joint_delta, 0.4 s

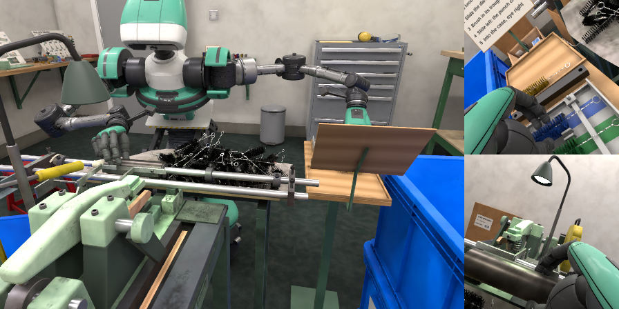R joints 79 36 -70 120 -9 -65 92, 638 14 765, 60 37 -71, 78 -7 63, 42, tips 16 20 124, 24 73 125, 7 79 125, -10 41 61, -21 40 55. L joints 109 117 -88 89 117 -58 -42, 400 645 726, 0 -1 -100, -99 12 0, 19, tips 15 -31 124, 23 -65 125, 6 -65 125, -10 -43 56, -22 -42 51. Torso joints 46. Base. Camera 1318 376 1092, -92 -10 -39, -10 99 -1

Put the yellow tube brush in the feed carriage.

R500500501496507500499485t500506499i499497499m499497500r500500500l500500500 L500499501499499499501506t500502500i500497500m500497500r500500500l500500500 B500500500
